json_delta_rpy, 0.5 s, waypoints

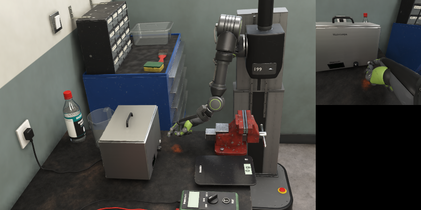R 448 -359 853, 57 -26 -78, -51 -85 -8, 0, tips 34 71 87, 30 104 107, 6 47 62, -12 43 57, -27 42 53. Camera 1613 -182 1668, -86 -19 -48, -16 98 -9

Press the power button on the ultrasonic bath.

{"arm": {"position": {"x": -4.3, "y": -4.3, "z": -10.9}, "rotation": {"roll": 1.2, "pitch": 3.7, "yaw": -1.8}, "thumb": {"thumb_x": 0.4, "thumb_y": 0.1, "thumb_z": 0.7}, "index": {"index_x": 0.1, "index_y": 0.0, "index_z": 0.0}, "middle": {"middle_x": 0.0, "middle_y": -0.4, "middle_z": -0.1}, "ring": {"ring_x": 0.0, "ring_y": -0.2, "ring_z": 0.5}, "little": {"little_x": 0.0, "little_y": 0.0, "little_z": -0.1}}}
